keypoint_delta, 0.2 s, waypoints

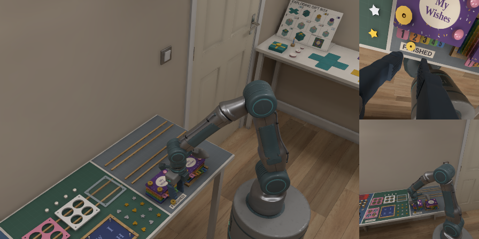R 49 1264 1146, 9 99 9, 60 -12 79, 32. Base. Camera 2148, 2 61 79, 100 -4 0

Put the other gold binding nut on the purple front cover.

R492528491499502501493499516 B500500500
